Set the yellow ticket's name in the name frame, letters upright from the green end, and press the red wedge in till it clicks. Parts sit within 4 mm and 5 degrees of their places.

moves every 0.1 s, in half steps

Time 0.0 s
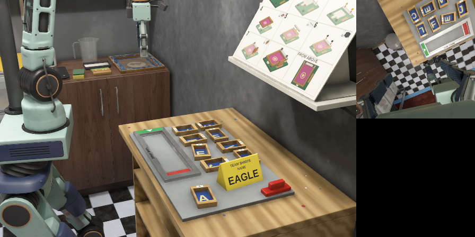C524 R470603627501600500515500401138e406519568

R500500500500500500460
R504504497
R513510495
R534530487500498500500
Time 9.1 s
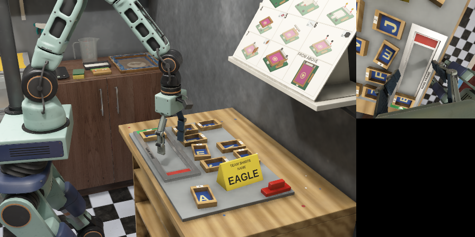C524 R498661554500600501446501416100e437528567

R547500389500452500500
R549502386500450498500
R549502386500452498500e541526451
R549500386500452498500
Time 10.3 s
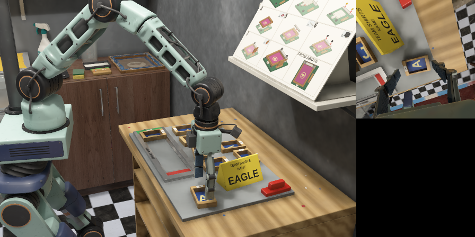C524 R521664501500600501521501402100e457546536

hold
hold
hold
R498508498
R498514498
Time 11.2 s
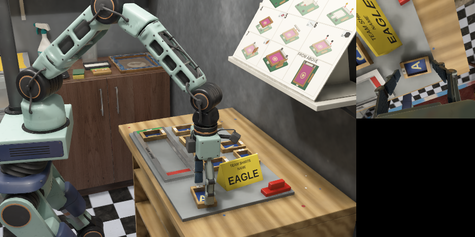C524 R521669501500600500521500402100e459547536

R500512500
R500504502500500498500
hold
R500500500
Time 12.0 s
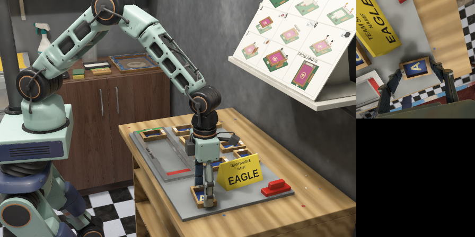C524 R520671501501600500521499402090e459548536

hold
hold
hold
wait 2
R500486500
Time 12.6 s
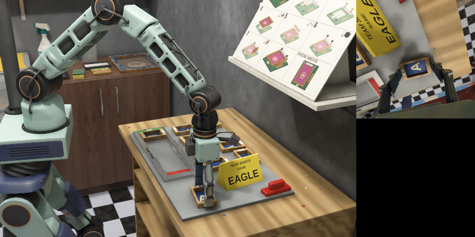C524 R520670501501600500521499402089e459548536

R500470500
R500454500
R497450505500504500500
R489462525500514500500
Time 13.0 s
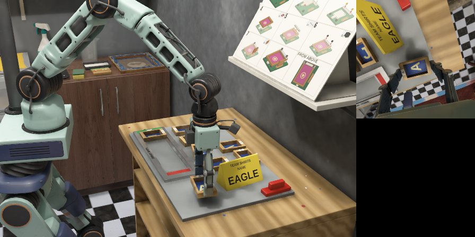C524 R520661502502600499518499402089e455544537

R477482551500524502500
R467494580500536502500
R459498600500548500500
R453498611500554500500
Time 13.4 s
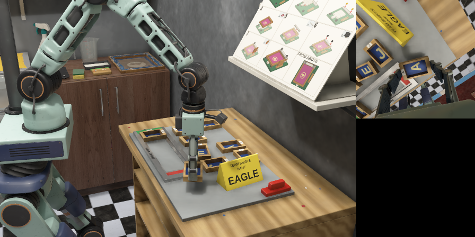C524 R512660520502600499488499401089e450537548

R451498612500554502500
R451500614502556502500
R451500612502556502500
R451500614502556502500
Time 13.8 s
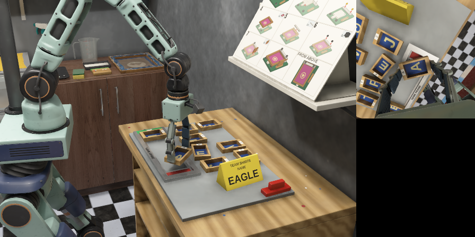C524 R502660545501600500449500414089e441530561

R451500614502556502500
R451500614502556502500
R451500614502556502500
R454502607500552502500
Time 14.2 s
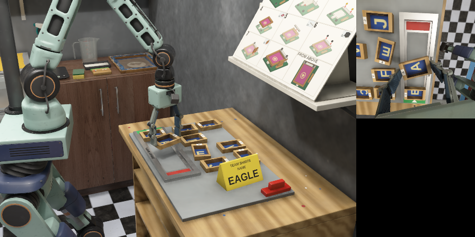C524 R491660570501600500418501442089e431526571

R458504598500548502500
R468514574502538502500
R479520549502526500500
R489522527502514500500
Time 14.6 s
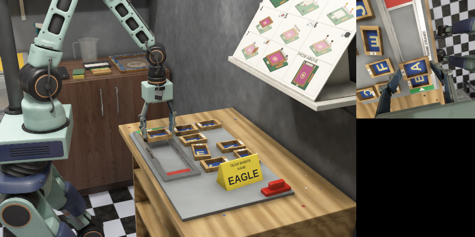C524 R485663584501600500407501464089e428526579

R496516511
hold
hold
hold
R500500500
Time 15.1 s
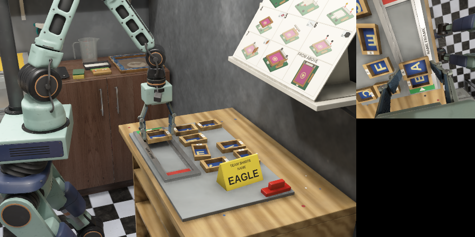C524 R485665585501600501406501465089e429527580

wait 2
R500504500
R500508502498500500500
R501512504
R502514502
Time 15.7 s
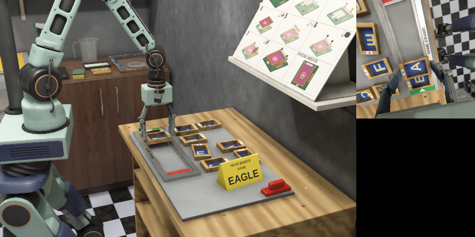C524 R485666585500600500406500465089e430528581

R500516500
R500514500
R498510502
R498508502
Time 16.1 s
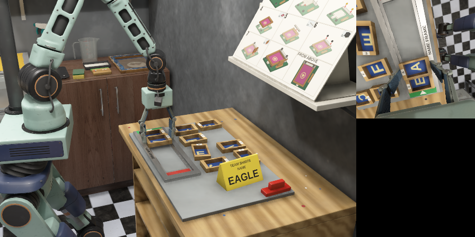C524 R485669586500600500406500465089e432529582

R500508502
hold
R500502500
hold
hold
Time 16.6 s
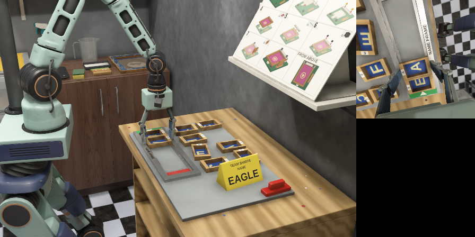C524 R485670586500600500406500465089e433530582

R500500500500500500510
R500500500500500500508
hold
hold
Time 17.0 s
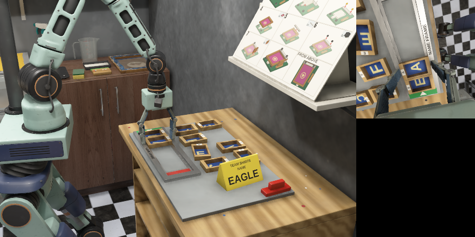C524 R485670586500600500406500465097e433530582

hold
hold
R500488500
R500476500
R500464500
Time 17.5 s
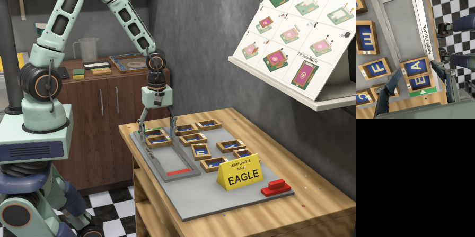C524 R485668586501600500406501465097e431528582

R506460497500496500500
R527470491502484498500
R551486480501470496500
R581498468501452494500
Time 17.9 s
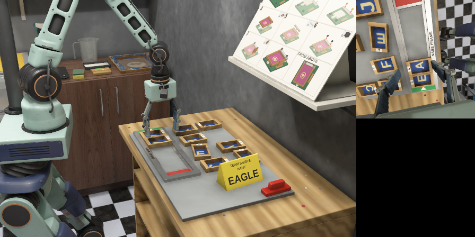C524 R488661584502600501410502457097e430527578

R602502460500438492500
R611502454500432490500
R613500453500432490500
R617500453500430488500
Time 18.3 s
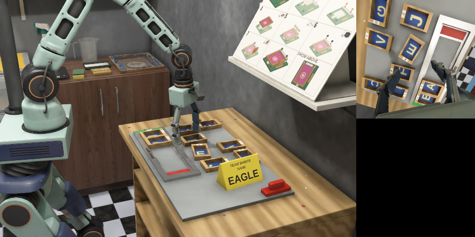C524 R514661574508600503444507417097e443533572

R613502455497430486500
R613500455495430487500
R615500455495430485500
R612502456495434485500
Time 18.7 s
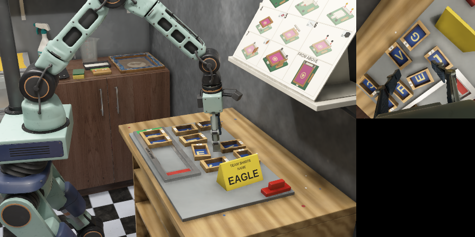C524 R536661565513599505488507401097e457542562

R600504458493440487500
R579508468494452489500
R553512479496468491500
R527510491499484494500
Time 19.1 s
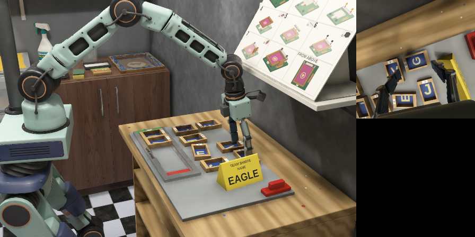C524 R556663556519598508530502405097e466553554

R510508498499494496500
hold
R498502502
hold
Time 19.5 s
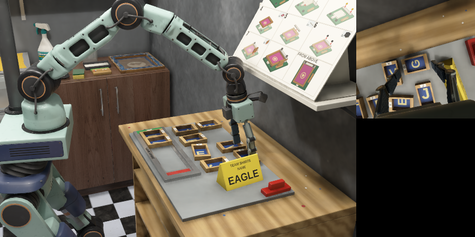C524 R558664556520598508533501406097e467553553

hold
R500502500
hold
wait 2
R500502498
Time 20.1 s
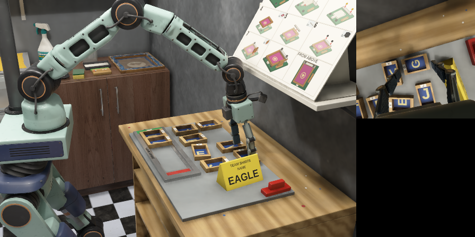C524 R557664556520598508533501406097e467553554

R500504498
R500510498
R500514498
R500518498
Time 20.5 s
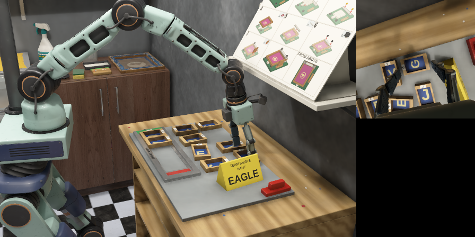C524 R557666556520598508533501406097e468554553

R500518500
R498516500
R500514500
hold
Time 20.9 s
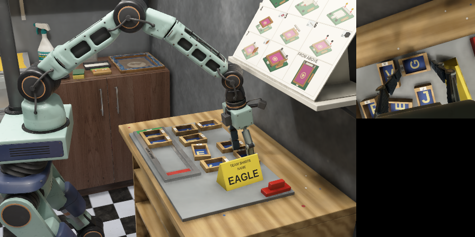C524 R557669556520598508533501406097e469556553

R500504500
R500502500500500500487
R500502500
R500502500
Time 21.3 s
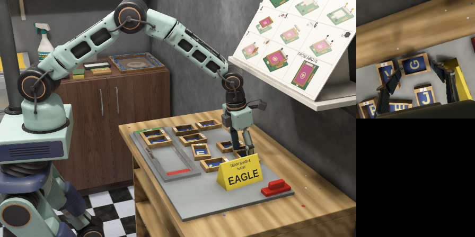C524 R557670556520598508533501406091e469556553

hold
hold
hold
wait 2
R500486500
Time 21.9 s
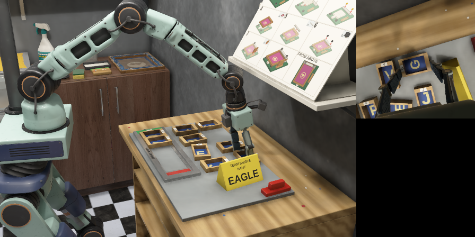C524 R557670556520598508533501406089e469556553

R500470500
R500452500
R494448501500504500500e480474514
R471462508500520500500
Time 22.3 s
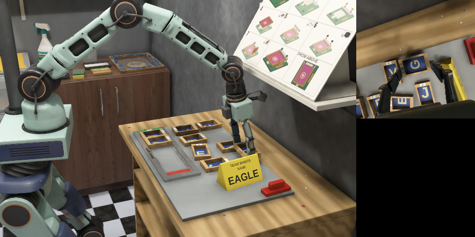C524 R557662556520598508532501405089e466552554

R442480517500538500500
R407492526498558500500
R384496533500574502500
R373498537500582502500
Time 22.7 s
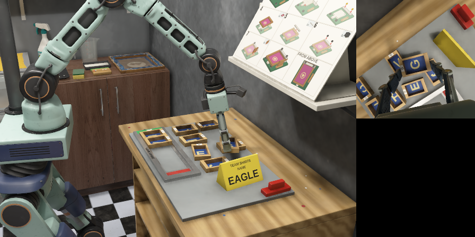C524 R539659561522597500492502400089e453539565

R367500536500586502500
R367500536498586502500
R370500536498584502500
R374502535499582504500
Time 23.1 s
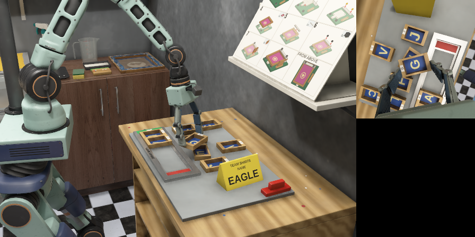C524 R510659569518598488434503425089e434530581

R384504531500576502500
R409512524500558502500
R440520516498538502500
R471522510499520504500
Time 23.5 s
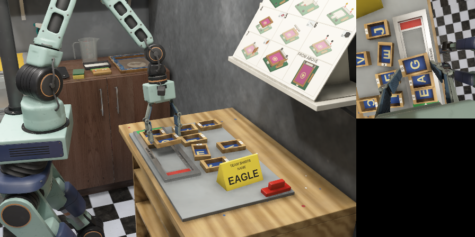C524 R491661574511598483409503459089e424528589

R491518504500508502500
hold
hold
hold
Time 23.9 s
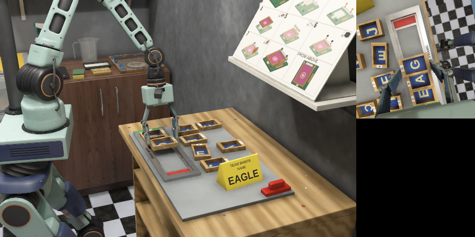C524 R489664575509598482406502465089e425529590

hold
R500506502
R498510502
R498514502500502500500
R498514502
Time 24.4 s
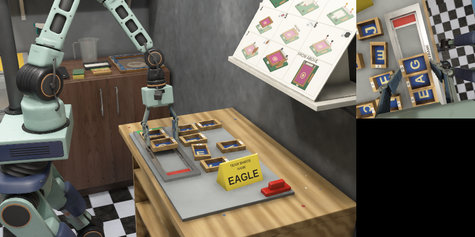C524 R488666575509598482406502465089e426530591

R500516502
R500514502
R498510500
R498508500
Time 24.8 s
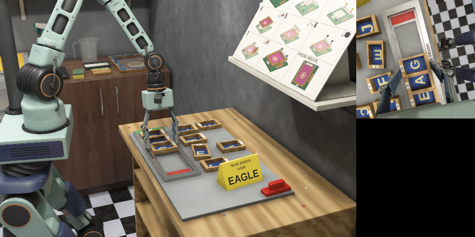C524 R488669576509598482406502465089e428532593

R500506500
R500506500
hold
hold
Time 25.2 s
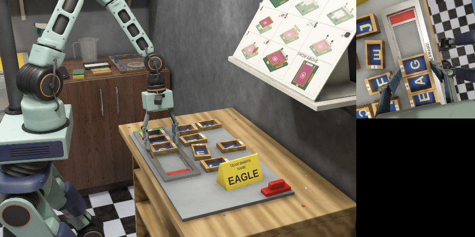C524 R488670576508598482406502465089e429532593

R500502500502500498510
R500502500502500498507
hold
hold
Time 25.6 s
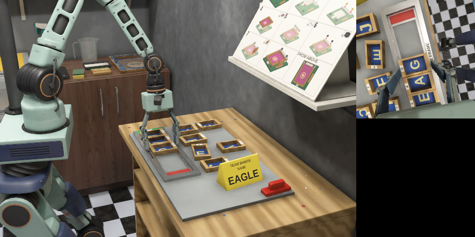C524 R488670576509598482406502465096e429532593

hold
hold
R500486502
R500470502
R500456502
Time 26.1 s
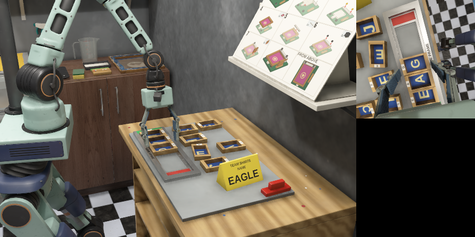C524 R488667576509598482406503465096e427531592

R503454504500500500460
R509468525502502502460
R518484548507502505460
R529496576513502506460
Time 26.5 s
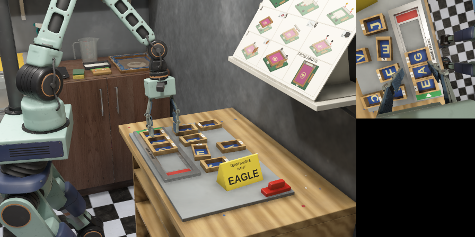C524 R490660581508599485406502466078e423528590

R537500595518502507460
R537502603518504507460
R535506597518504507472
R527512574515502505500
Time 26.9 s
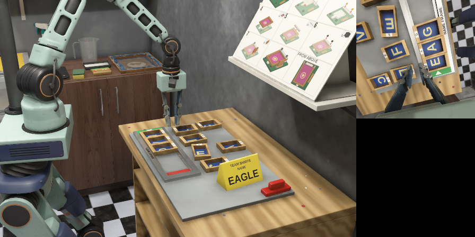C524 R499661604502600498405501469022e430533594

R518516549511502502500
R509514525506500501500
R504512509
hold
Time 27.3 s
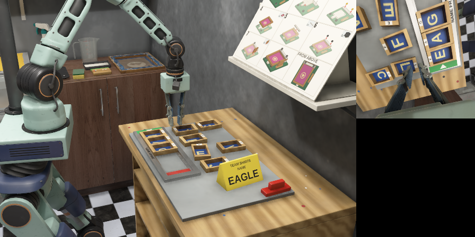C524 R501663609501600501405501469022e434536596

hold
hold
R500506498
R500514498
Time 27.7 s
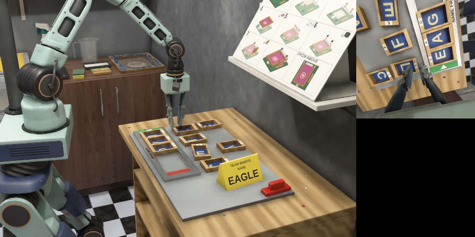C524 R501664609501600502405502469022e435537596

R500520500
R500522500
R502520500
R502516500
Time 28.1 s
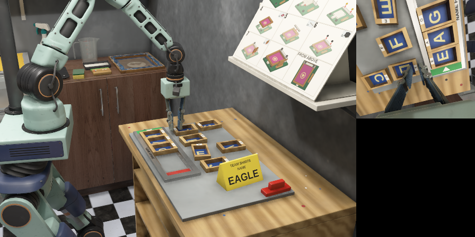C524 R501669609501600502405501469022e437538597

R500512500
R500506500500500498485
R500502500
R500502500
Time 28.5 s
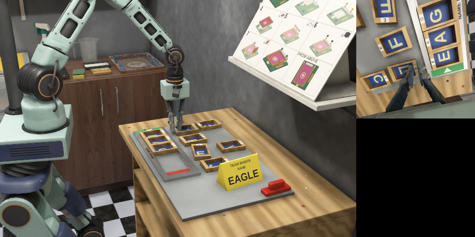C524 R501670609502600502405502469011e437539598

hold
hold
hold
hold
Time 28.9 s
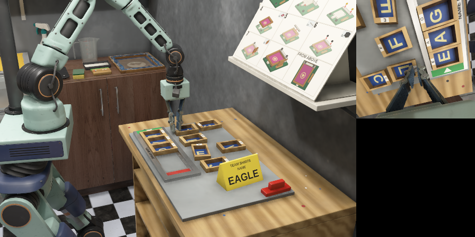C524 R501670609502600502405502469011e437539598

R500486498
R500468498
R500452500
R500450500500496502500
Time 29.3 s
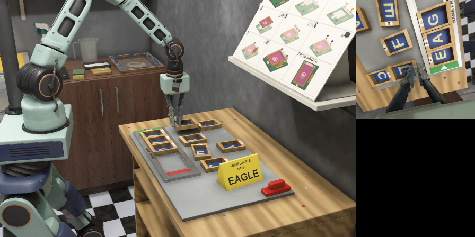C524 R501662609502600502405502468011e434536596

R502462491500478502500
R502482477500458500500
R501494465500436500500
R504498456500416500500
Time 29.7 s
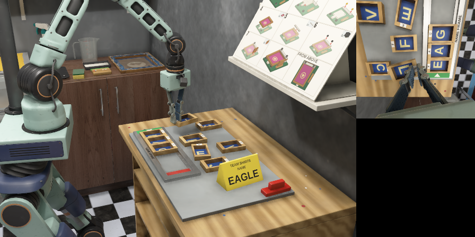C524 R501659603501600502423502436011e434533590

R503500453502406500500
R503500451502404500500
R503500453500404498500
R503500453500402498500
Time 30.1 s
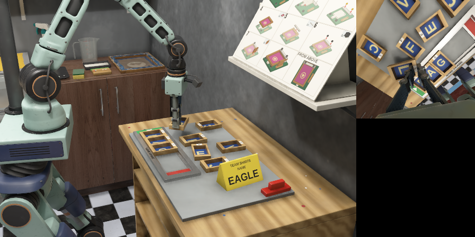C524 R502659593501600503485503401011e436531580

R503500451500402500500
R504500450500404500500
R505500452502404498500e506496466
R503500453502404498500
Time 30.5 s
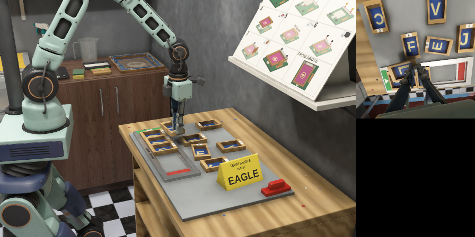C524 R503659582500600503554503416011e438530571

R503500453500404498500
R503500453500404498500
R503500453500404498500
R503500453499406496500
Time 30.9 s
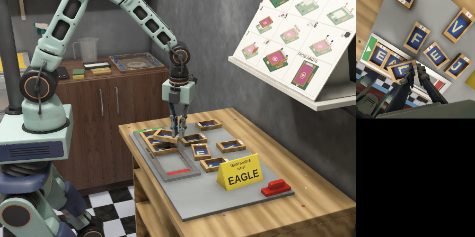C524 R503659571500600502596501473011e439529563

R505502452499406496500
R504506456500416498500
R502514467500434498500
R502522479500454498500
